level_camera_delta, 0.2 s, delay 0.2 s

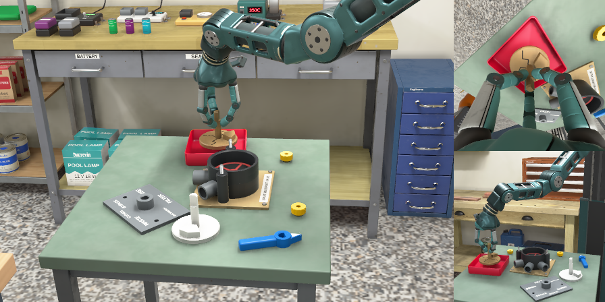R -45 539 1313, 0 100 0, 31 0 -95, 8, tips 0 -11 151, 11 7 152, -12 7 152. Base. Camera 1485, -2 43 90, 100 4 0

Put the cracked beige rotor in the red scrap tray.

R500524500500500500492t500510494i486492491m514493491 B500500500
